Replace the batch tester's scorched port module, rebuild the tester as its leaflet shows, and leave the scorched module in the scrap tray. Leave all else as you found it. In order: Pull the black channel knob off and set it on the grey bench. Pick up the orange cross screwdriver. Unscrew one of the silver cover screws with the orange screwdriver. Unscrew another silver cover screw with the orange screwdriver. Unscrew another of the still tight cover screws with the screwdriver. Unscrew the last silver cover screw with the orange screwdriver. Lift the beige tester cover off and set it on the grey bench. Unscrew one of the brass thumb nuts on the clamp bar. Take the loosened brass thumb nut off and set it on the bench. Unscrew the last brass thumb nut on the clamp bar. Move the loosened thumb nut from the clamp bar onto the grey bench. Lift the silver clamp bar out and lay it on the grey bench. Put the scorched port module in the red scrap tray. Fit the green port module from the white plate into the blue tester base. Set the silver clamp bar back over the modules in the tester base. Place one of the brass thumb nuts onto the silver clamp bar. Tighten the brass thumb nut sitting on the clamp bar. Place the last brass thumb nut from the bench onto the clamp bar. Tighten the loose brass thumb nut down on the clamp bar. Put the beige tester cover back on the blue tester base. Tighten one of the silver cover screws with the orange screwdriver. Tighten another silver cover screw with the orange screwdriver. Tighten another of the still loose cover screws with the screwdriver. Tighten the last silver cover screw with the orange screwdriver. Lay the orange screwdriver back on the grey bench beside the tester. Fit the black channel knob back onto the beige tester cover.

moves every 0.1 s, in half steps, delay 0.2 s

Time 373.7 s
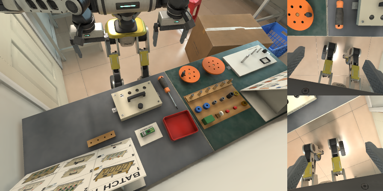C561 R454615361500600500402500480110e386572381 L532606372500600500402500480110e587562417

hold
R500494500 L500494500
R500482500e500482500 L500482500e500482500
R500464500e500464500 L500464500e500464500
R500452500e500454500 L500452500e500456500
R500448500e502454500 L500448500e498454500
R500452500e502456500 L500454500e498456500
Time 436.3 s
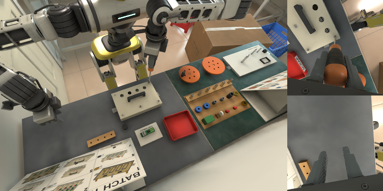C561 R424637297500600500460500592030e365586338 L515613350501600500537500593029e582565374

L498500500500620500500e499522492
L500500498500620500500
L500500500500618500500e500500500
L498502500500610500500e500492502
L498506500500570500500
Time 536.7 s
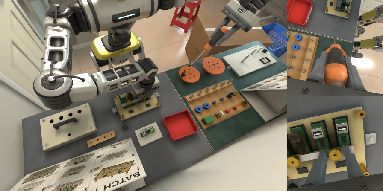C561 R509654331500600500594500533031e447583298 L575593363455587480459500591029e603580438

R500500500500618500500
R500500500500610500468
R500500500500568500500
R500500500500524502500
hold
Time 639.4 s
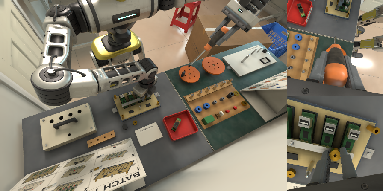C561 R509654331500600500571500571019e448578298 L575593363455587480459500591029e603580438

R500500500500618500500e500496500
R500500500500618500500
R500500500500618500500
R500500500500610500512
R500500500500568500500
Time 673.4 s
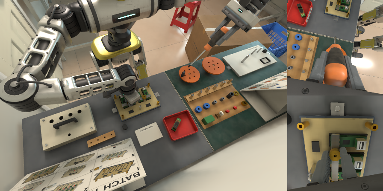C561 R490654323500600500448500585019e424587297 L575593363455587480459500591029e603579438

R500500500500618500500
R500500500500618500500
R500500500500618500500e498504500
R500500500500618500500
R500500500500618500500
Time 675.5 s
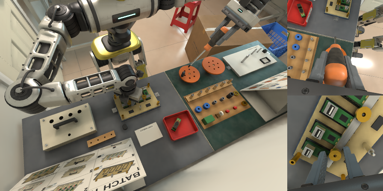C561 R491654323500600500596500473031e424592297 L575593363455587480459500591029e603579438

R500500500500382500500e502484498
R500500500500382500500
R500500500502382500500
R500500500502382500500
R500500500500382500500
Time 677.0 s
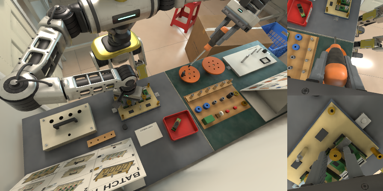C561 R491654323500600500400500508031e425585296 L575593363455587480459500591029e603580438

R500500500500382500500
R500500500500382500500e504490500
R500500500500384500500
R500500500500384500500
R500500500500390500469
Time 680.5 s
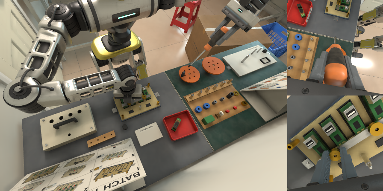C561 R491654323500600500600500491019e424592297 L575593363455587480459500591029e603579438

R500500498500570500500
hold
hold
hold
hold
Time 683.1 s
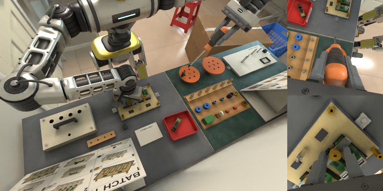C561 R491654323500600500400500509031e425585296 L575593363455587480459500591029e603580438

R500500500500382500500e504486500
R500500500500382500500
R500498500500382500500
R500500500500382500500
R500500500500390500469
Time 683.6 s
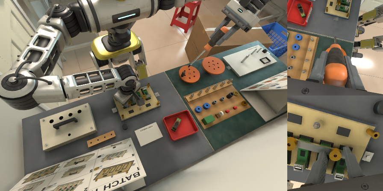C561 R491654323500600500448500415031e426582296 L575593363455587480459500591029e603580438

R500500500500432502500
R500500500500476502500
R500500500500496500500
R500500500500508500500
R500500500500550500500
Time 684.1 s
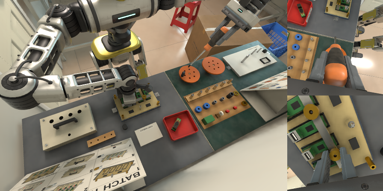C561 R491654323500600500520500402019e426581296 L575593363455587480459500591029e603580438

R500500500500594500500e498502500
R500500500500612500500
R500500500500616500500
R500500500500618500500
R500500500500618500500e496504500
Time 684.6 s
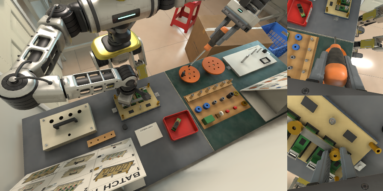C561 R491654323500600500464500407019e426582296 L575593363455587480459500591029e603580438

R500500500500616500500
R500500500500616500500
R500500500500618500500
R500500500500618500500e498504500
R500500500500618500500
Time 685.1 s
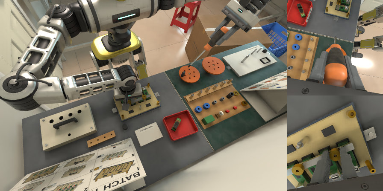C561 R491654323500600500400500490019e425584296 L575593363455587480459500591029e603580438

R500500500500616502500
R500500500500616502500
R500500500500618500500e498502500
R500500500500618500500
R500500500500618500500
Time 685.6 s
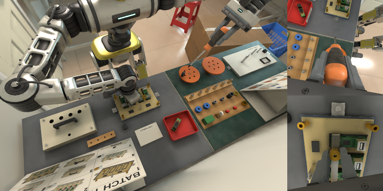C561 R490654323500600500446500584019e425587297 L575593363455587480459500591029e603580438

R500500500500618500500
R500500500500616500500
R500500500500616500500
R500500500500618500500e500502500
R500500500500618502500
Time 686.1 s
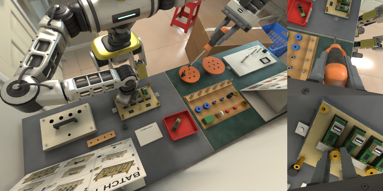C561 R490654323500600500551500586019e424589297 L575593363455587480459500591029e603580438

R500500498500618502500
R500500498500618500500
R500500498500620500500
R500500500500620500500
R500500500500612502500
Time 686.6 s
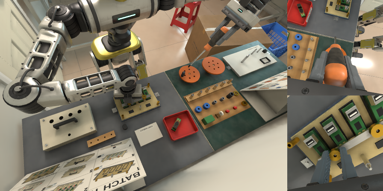C561 R491654323500600500600500495019e424592297 L575593364455587480459500591029e603580438

R500500500500572502500e502500500
hold
hold
hold
R500500500500500500512
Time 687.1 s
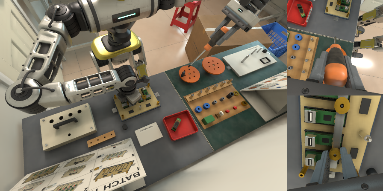C561 R490654323500600500569500428020e424593297 L575593363455587480459500591029e603579438

hold
hold
hold
R500496500
R500474500
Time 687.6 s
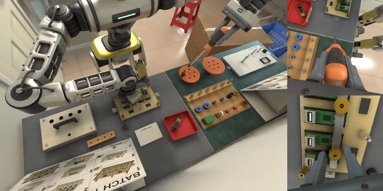C561 R491654323500600500569500428032e424593297 L575593363455587480459500591029e603579438

R498448500
R490430497500490500503
R479426491500472500500
R455448481500438500500
R432474471500408500500
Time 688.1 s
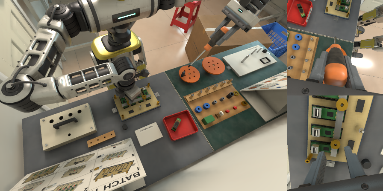C561 R489642323500600500573500432035e422589297 L575593363455587480459500591029e603579438

R422490467500398500500
R422494467500396500500
R424494467500396500500
R424492467500396500500
R424492467500398502500
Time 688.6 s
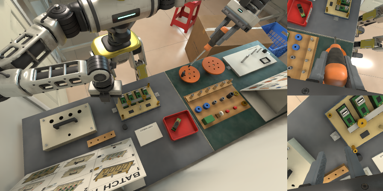C561 R470636315500600500599500511035e401585303 L575593363455587480459500591029e603579438

R426492469500400502500
R426492469500402500500
R426492469500402500500
R426494469500400500500
R428494469500400500500
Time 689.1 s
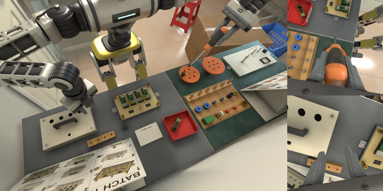C561 R450634306500600500550500587035e381585317 L575593363455587480459500591029e603579438

R432492469500406500500
R440494474500416500500
R451496479500434500500
R475498488498466502500
R494498498498490502500
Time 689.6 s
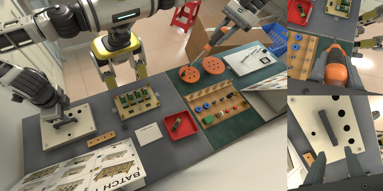C561 R432632298501600501468500595035e369583331 L575593363455587480459500591029e603579438

hold
R500500500
R496506498
R486526493
R479548491
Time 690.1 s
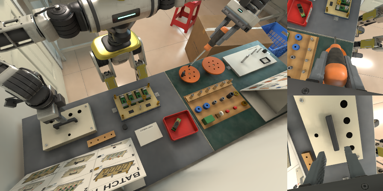C561 R430632297500600500460500591035e367583333 L575593363455587480459500591029e603579438

R479566491
R482572493e496506506
R490558497e498508500
R498536498
R500516500
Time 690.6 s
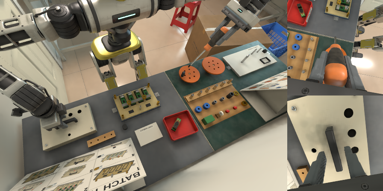C561 R425647295500600500460500592035e366584336 L575593363455587480459500591029e603580438

hold
hold
R500500500500500500465
hold
hold
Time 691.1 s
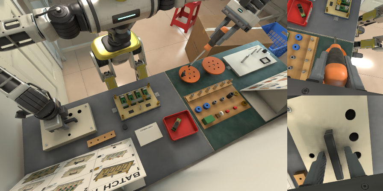C561 R425650295500600500460500592035e366584336 L575593363455587480459500591029e603580438

hold
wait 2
R502474500
R502448500
R500428500
R504422502
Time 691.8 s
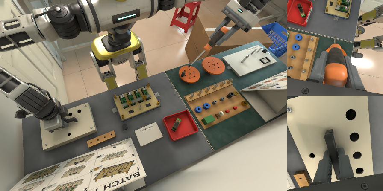C561 R425649295500600500460500592013e366584336 L575593363455587480459500591029e603580438

R531440514
R562464526
R582484536
R592494540e546496435 Le498500500
R593500542e557492430 Le498500500
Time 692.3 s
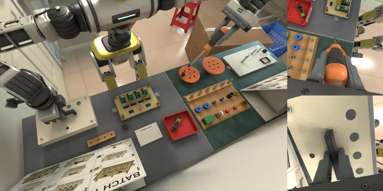C561 R432633298500600500460500592013e368584332 L575593363455587480459500591029e603580438

R594498540
R593500542
R593498542
R593498542
R594498540
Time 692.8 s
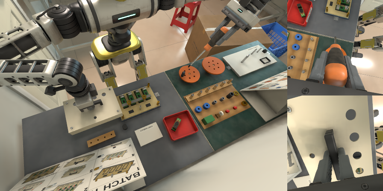C561 R457632309499600500460500592013e385583312 L575593363455587480459500591029e603580438

R594500540
R594500540e611494463
R593498542e612490475
R589500542e607494485 Le500500500
R572512533e587502494
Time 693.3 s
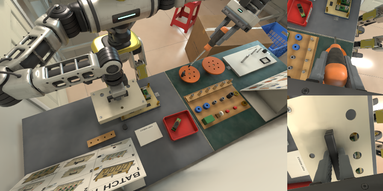C561 R483632320499600500460500592013e415583298 L575593363455587480459500591029e603579438

R551526521
R523542512
R508542503
R500528500
hold
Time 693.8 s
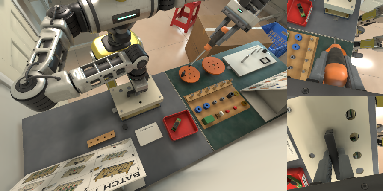C561 R499638328500600500460500592013e435585296 L575593363455587480459500591029e603580438

hold
hold
R500510500
R500520500
R498520500
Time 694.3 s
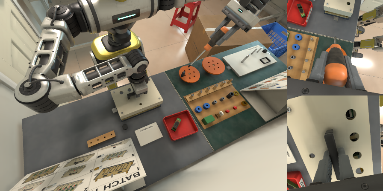C561 R499642328500600500460500592013e435587296 L575593363455587480459500591029e603580438

R500514498
R500512500
R500512500
R500512500
R500512500
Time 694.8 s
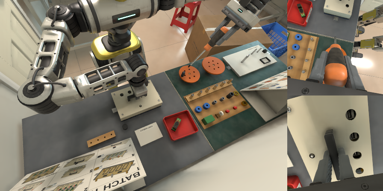C561 R499647328500600500460500592013e435589296 L575593363455587480459500591029e603580438

hold
hold
hold
R500504500500498500519 L479504485508488497500
R500500500 L456510465518476493500
R498478500500500500500 L437514450525466490500
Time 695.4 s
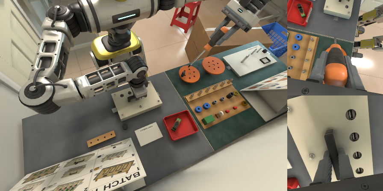C561 R499648328500600500460500592013e435590296 L575593363455587480459500591029e603580438

R496452498 L428516443525458488500e502472414
R475444490 L424518441525452486500e494464405
R449450481 L424518439525452486500
R426472469 L422516439523452486500
R412490464 L422516439519450485500
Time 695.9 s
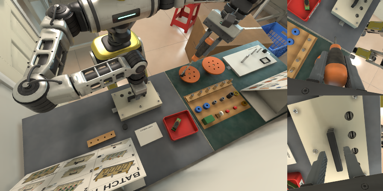C561 R497641327500600500459500591032e432586296 L559597351470594487431488571029e603574418

R406500462 L424516439517448483500
R406500462 L424516441515450483500e437458396
R406500462 L424516441513450481500e426458403
R406500462 L429518445511452481500e422468411
R406502462 L451530461507466486500e444490438
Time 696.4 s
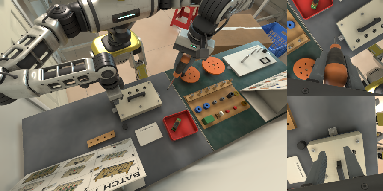C561 R474637318500600500459500591032e404585302 L537602334489599496405491530029e591564388

R406502462 L475538478502482494500e474504470
R406500464 L492526493
R406500464
R406500462 L500500500
R408500462 L500500500
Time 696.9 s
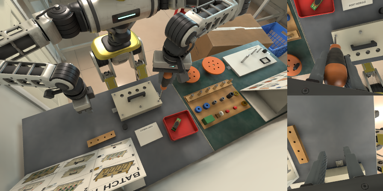C561 R448637307500600500459500591032e377584320 L526609325500600501400500504029e579561373

R418500466
R434500474
R463500485
R488500495
hold
